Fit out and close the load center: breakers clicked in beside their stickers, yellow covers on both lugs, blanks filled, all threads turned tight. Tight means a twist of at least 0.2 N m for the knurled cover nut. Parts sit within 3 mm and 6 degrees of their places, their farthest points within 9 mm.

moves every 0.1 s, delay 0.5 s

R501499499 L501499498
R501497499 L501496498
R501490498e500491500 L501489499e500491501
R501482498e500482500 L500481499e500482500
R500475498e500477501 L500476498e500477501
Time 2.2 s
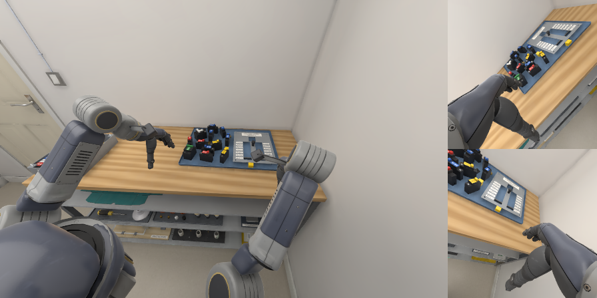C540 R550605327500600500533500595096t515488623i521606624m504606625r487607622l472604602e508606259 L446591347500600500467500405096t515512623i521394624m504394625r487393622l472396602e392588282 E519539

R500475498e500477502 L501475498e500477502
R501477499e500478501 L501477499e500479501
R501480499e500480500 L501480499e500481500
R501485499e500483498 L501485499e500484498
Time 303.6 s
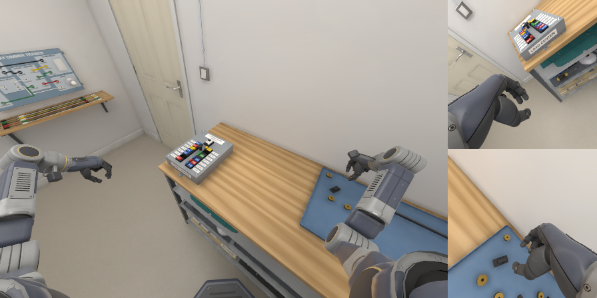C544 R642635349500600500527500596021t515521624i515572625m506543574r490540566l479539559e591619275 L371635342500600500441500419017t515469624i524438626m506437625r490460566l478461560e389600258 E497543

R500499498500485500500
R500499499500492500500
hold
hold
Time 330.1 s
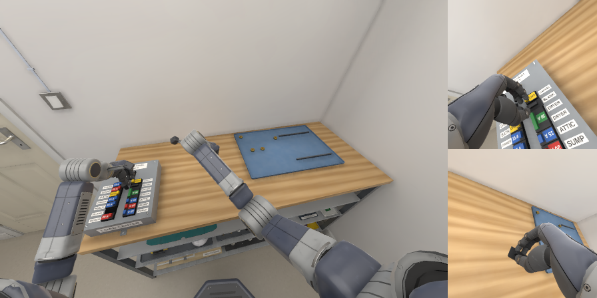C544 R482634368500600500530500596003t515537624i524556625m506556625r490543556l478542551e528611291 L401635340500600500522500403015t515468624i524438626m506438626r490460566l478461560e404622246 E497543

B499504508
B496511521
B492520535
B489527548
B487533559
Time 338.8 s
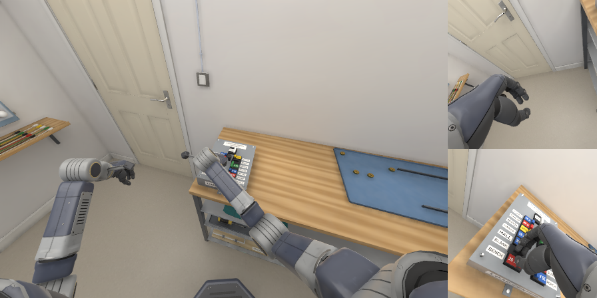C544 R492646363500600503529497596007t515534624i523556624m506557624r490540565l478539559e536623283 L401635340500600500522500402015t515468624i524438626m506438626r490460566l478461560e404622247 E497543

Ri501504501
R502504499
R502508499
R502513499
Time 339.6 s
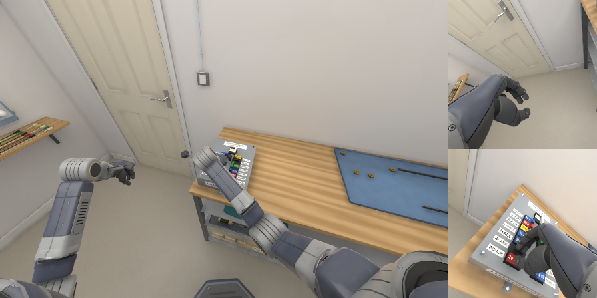C544 R492646362500600502529498596010t515535624i524560625m507560625r490540565l478539559e536622283 L401635340500600500522500403015t515468624i524438626m506438626r490460566l478461560e404622246 E497543

R502511496i502506503m500506503
R502502496i502507503
R502501497m500506503
Rm501504502
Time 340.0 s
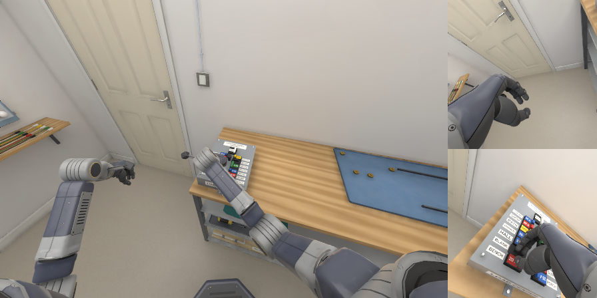C544 R491647364500600504529496595008t515535624i523557624m506557624r490540565l478539559e536623284 L401635340500600500522500402015t515468624i524438626m506438626r490460566l478461560e404622248 E497543

R501502498
hold
R501500499t500498500i500506501m501505501 L499499500500499500500t500505500i500496499m500496499
R501491499i500506501 L489500503500494500500t500510500i500490499m500490499
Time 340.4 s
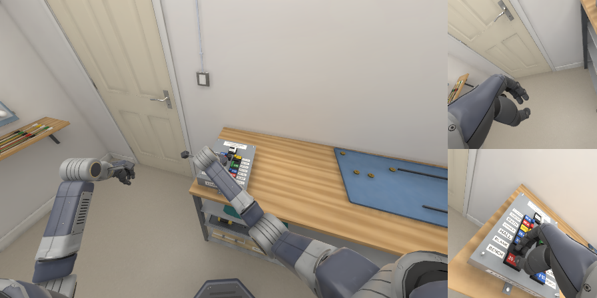C544 R492646362500600501530499596010t515534624i524559626m506560626r490540565l478539559e536622283 L401635340500600500522500402015t515468624i524438626m506438626r490460566l478461560e404622246 E497543

R501480500 L477500507500488500500t500510500i500491500m500491500
R501474500i499498499m499498499l500500501 L464499511500482500500
R501476498i499496498m499496498 L454498513500477500500
R501485498i499495498 L449499514501475500500e489484518
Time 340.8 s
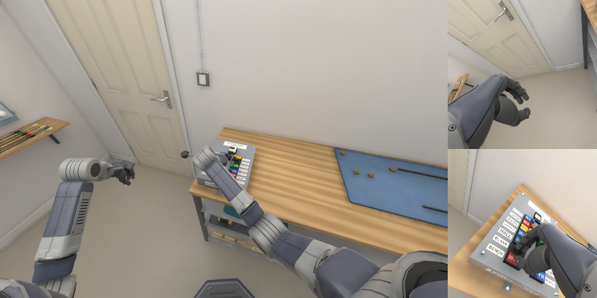C544 R492646362500600501530499596013t515534624i525562627m507562626r490540565l478539559e536622283 L401635340500600500523500403016t515468624i524437626m506437626r490460566l478461560e404622247 E497543

L448499515501474501500e489481520
Ri500499500 L448499516500474501500e490479524
L452499515500476501500e492478527
L462499511500481501500
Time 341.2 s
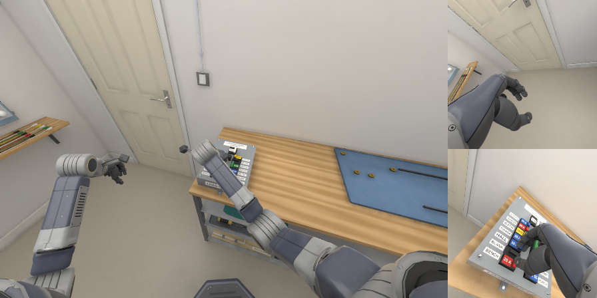C544 R492636361500600500529499596016t515533624i524564626m506564626r490540566l478539559e535620285 L386635344501600499547499412034t515478624i524429625m506429625r490460566l478461560e402618251 E497543

L474498507501486501500
L487498503
L497499500500498501500
hold
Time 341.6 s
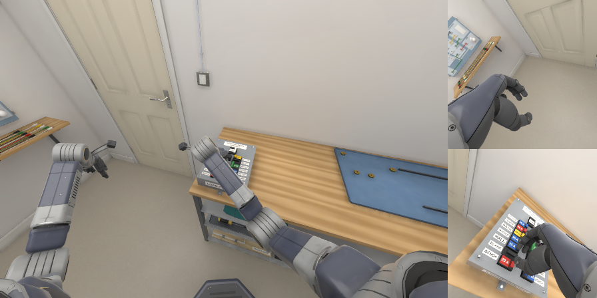C544 R492635361500600500529500596014t515533624i523562625m506562625r490540566l478539560e535619286 L363635351501600499576499435035t515478624i524429625m506429625r490460566l478461560e397609261 E497543

hold
hold
B501496493
B503489481
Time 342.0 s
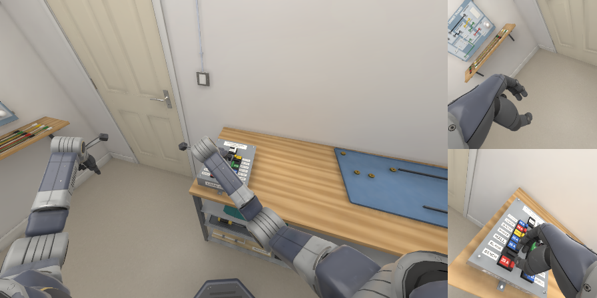C544 R492635361500600500529500596014t515533624i524562625m506562625r490540566l478539560e535619285 L356635353500600500584500445035t515478624i524429625m506429625r490460566l478461560e397606265 E497543

B505481468
B507474456
B508467445
B508462437
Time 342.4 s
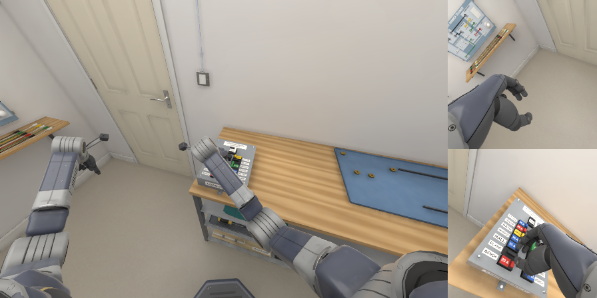C544 R492635361501600500529500596014t515533624i524562625m506562625r490540566l478539560e535619286 L356636353500600500584500445035t515478624i524429625m506429625r490460566l478461560e397606265 E497543

B509459431
B509457427
B509456425
B509457426
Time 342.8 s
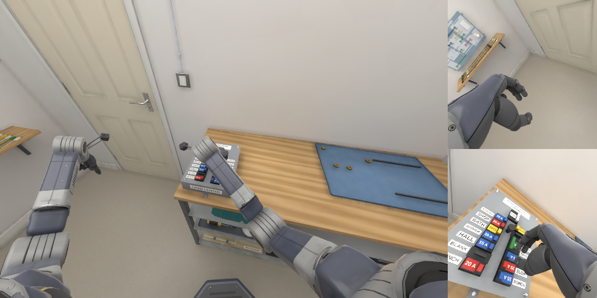C544 R493635361501600500530500596014t515533624i524562625m506562625r490540566l478539560e536619286 L357635353500600500584500445035t515478624i524429625m506429625r490460566l478461560e398606265 E497543

B509459430
B508463437
B507468445
B506474455
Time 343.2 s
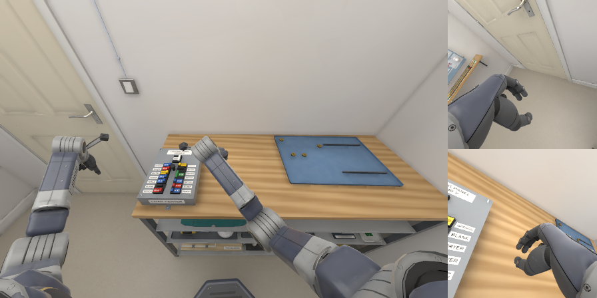C544 R492635361500600500529500596014t515533624i524562625m506562625r490540566l478539560e535619285 L356635353500600499584500445035t515478624i524429625m506429625r490460566l478461560e397606264 E497543

B505480466
B503488479
B502495491
B504497492
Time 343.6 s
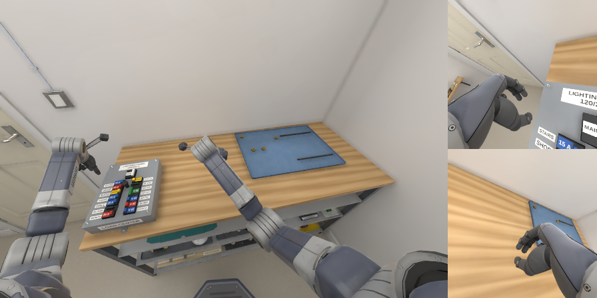C544 R491635361500600500529500596014t515533624i524562625m506562625r490540566l478539560e533619285 L355635353500600499584500445035t515478624i524429625m506429625r490460566l478461560e395606264 E497543

B509493482
B516488467
B522482454
B526477444
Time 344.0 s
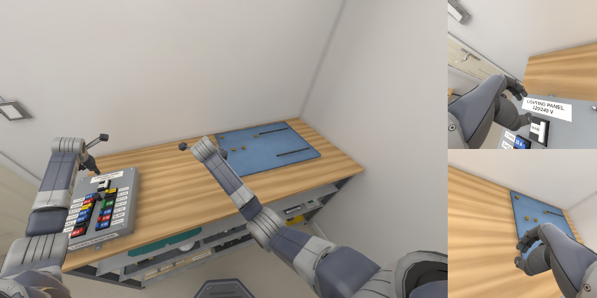C544 R491635361500600500529500596014t515533624i524562625m506562625r490540566l478539560e533619285 L355635353499600499584500445035t515478624i524429625m506429625r490460566l478461560e395606264 E497543

B530473436
B532472430
B533470427
B533470426
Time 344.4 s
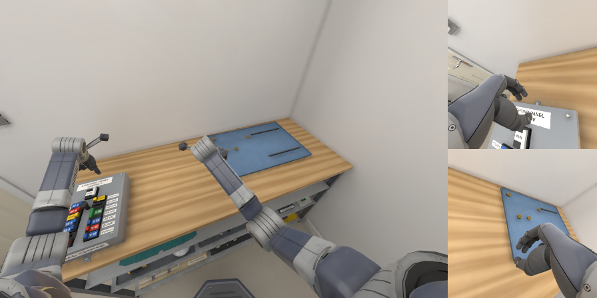C544 R493635362501600501529499596014t515533624i524562625m506562625r490540566l478539560e536619287 L357636354500600500584500445035t515478624i524429625m506429625r490460566l478461560e398606267 E497543

B533470427
B531472430
B529475437
B525479446
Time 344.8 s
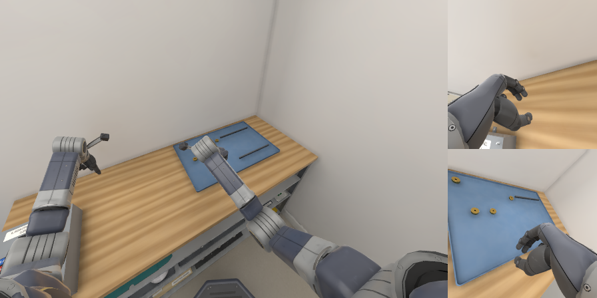C544 R492635361500600500529500596014t515533624i524562625m506562625r490540566l478539560e535619285 L356635353500600499584500445035t515478624i524429625m506429625r490460566l478461560e397606264 E497543

B520483456
B515487468
B509493481
hold
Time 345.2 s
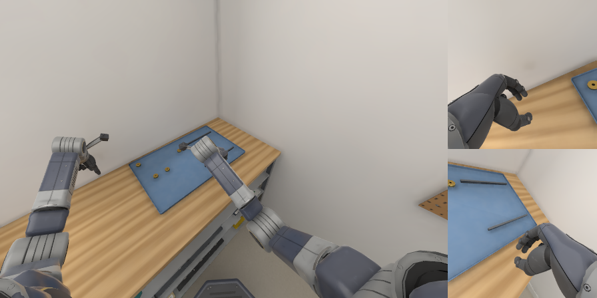C544 R492636361500600500529500596014t515533624i524562625m506562625r490540566l478539560e534619284 L356635353500600499584500445035t515478624i524429625m506429625r490460566l478461560e396606264 E497543

hold
hold
hold
hold
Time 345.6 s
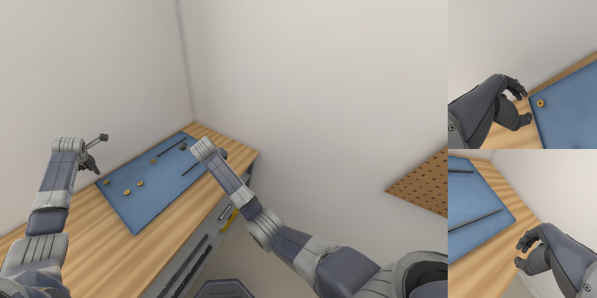C544 R491635360500600500529500596014t515533624i524562625m506562625r490540566l478539560e533619284 L355635352499600499584500445035t515478624i524429625m506429625r490460566l478461560e395606263 E497543

hold
hold
hold
hold
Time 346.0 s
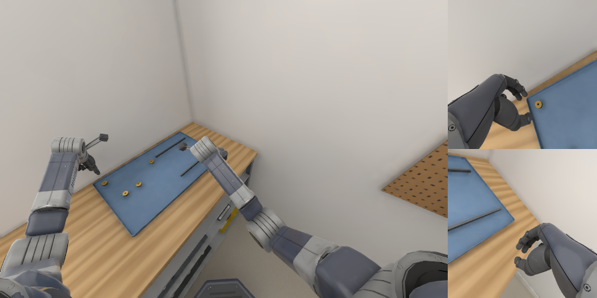C544 R492635361501600500529499596014t515533624i524562625m506562625r490540566l478539560e535619286 L356636353500600500584500445035t515478624i524429625m506429625r490460566l478461560e397606265 E497543

hold
L496509500
L491521502
L486534503500499500500
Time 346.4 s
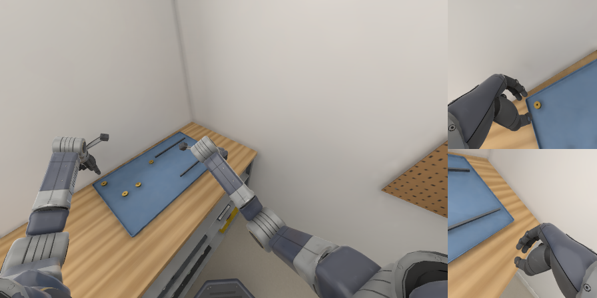C544 R492635361500600500529500596014t515533624i524562625m506562625r490540566l478539560e534619285 L356635353500600499584500445035t515478624i524429625m506429625r490460566l478461560e396606265 E497543

L484541504
L489544502
L496541500
L500532499
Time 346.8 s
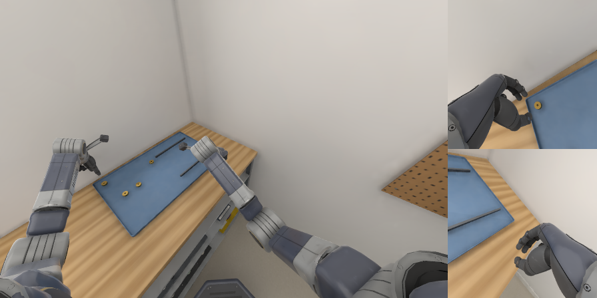C544 R492635361500600500529500596014t515533624i524562625m506562625r490540566l478539560e534619286 L353640354500600499584500445035t515478624i524429625m506429625r490460566l478461560e397606265 E497543

L501522499
L502511499
hold
hold
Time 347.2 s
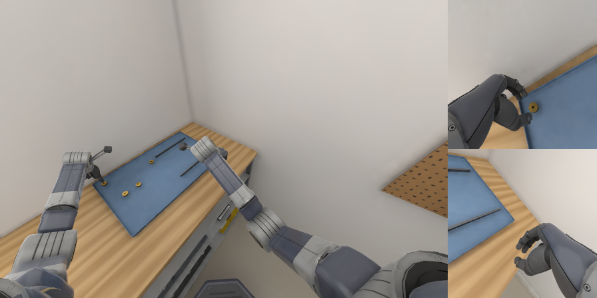C544 R492635361500600500529500596014t515533624i524562625m506562625r490540566l478539560e535619285 L348659355500600499584499446035t515478624i524429625m506429625r490460566l478461560e400608267 E497543

R512499505500498500500t500494501i500505500m500505500 Lt500496500i500505500m500505500
R524499512500495500500t500489501i500510500m500510500 Lt500488500i500513500m500512500
R537500518500492500500 Lm500512500
R545500523500490500500t500494500 Lt500498499i499502499m500501499
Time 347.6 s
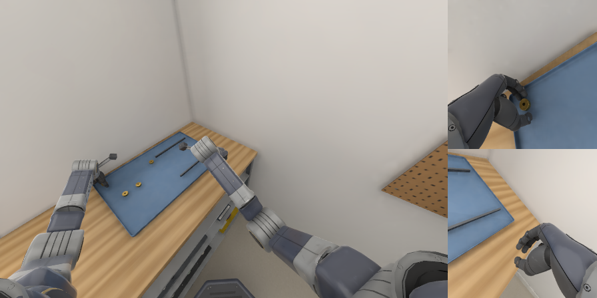C544 R492635361500600500529500596014t515533624i524562625m506562625r490540566l478539560e535619285 L348665355500600500584500446035t515478624i524429625m506429625r490460566l478461560e402609268 E497543

R549500525500489501500 Lt501495498i499500499m500500498r500500499l501499499
R550499525500488501500 Lt502489496i498502498m500503497r500500497l501500497
R549499525500488500500 Lt502487497i499505499m500505498l501499497
R549499525501489500500 L501497499t501489497i499506498m500506498r500500497
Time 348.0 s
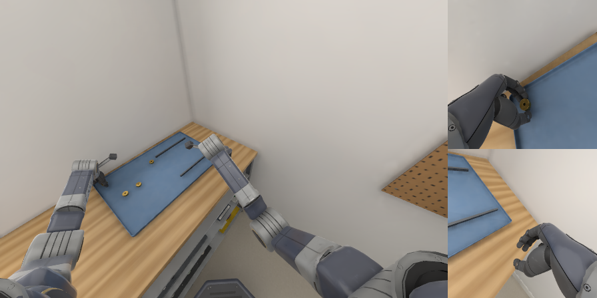C544 R501635366501600500523500597031t515524625i524570625m506570625r490540566l478539560e540620286 L348665355500600500584500446019t514471625i525437626m506437626r490460566l478461560e402609268 E497543

R549499525501489500500 L501489499i499507498m500507498r500500497l501499498
R547499524500490500500 L501479499i499508498l500500498e494494499
R537499519500492500500 L501465499t500489497i499507498r500500497l500500498
R525499512501494500500 L501455499l500500498
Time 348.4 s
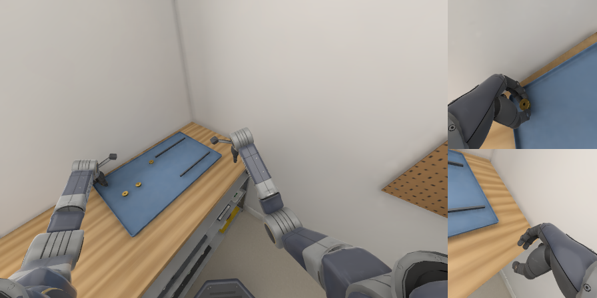C544 R522635378500600499505501600034t515522625i524571625m506572625r490540566l478539560e549620288 L348665355500600500584500446019t515469623i523436625m506436625r490460563l479461557e401609268 E497543

R513499505 L503449498r500499497l500499498
L509450498500503500500
L525461499500510500500t501488497r500499498l500499498
L541475499500516500500e499505491
